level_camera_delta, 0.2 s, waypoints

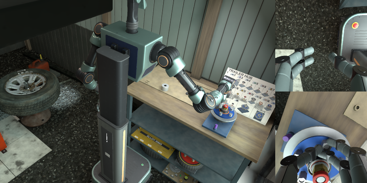R 628 1045 1194, 1 100 9, 10 -9 99, 0, tips 0 -6 142, 12 19 148, -12 -2 143. L -233 1369 1434, -11 99 6, 73 12 -67, 30, tips 0 24 145, 12 -23 147, -12 -23 147. Base. Camera 2028, 4 62 79, 100 -6 0

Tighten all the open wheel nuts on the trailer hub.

R498501479500472500501t500501500i500487496m500500500 L499500499500500500501t500500500i500500500m500500500 B500500500
